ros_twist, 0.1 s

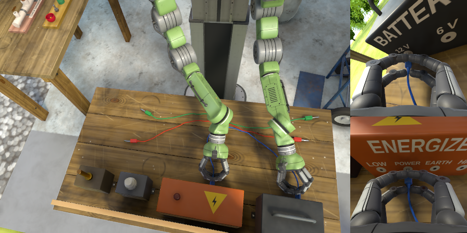R 646 55 54, 83 -1 -56, -1 -100 0, 0, tips 18 -6 132, 18 5 133, -18 9 131, -18 -10 131. L 650 359 52, 83 33 -45, -1 -80 -60, 0, tips 18 6 132, 18 -7 132, -18 -10 131, -18 10 130. Base. Camera 844 59 1041, -40 -18 -90, -17 98 -12

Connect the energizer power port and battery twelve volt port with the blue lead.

right_twist: {linear: {x: 0.014, y: 0.002, z: 0.001}, angular: {x: 0.00, y: 0.00, z: 0.00}}
right_gripper: {position: 0.000}
right_thumb: {thumb_x: 0.000, thumb_y: 0.010, thumb_z: -0.016}
right_index: {index_x: 0.000, index_y: -0.020, index_z: -0.023}
right_middle: {middle_x: 0.000, middle_y: -0.039, middle_z: -0.016}
right_ring: {ring_x: 0.000, ring_y: 0.034, ring_z: -0.021}
left_twist: {linear: {x: 0.016, y: -0.004, z: 0.001}, angular: {x: 0.00, y: 0.00, z: 0.00}}
left_gripper: {position: 0.000}
left_thumb: {thumb_x: 0.000, thumb_y: 0.012, thumb_z: 0.001}
left_index: {index_x: 0.000, index_y: 0.000, index_z: 0.000}
left_middle: {middle_x: 0.000, middle_y: 0.000, middle_z: 0.000}
left_ring: {ring_x: 0.000, ring_y: 0.000, ring_z: 0.000}
cmd_vel: {linear: {x: 0.000, y: 0.000}, angular: {z: 0.00}}
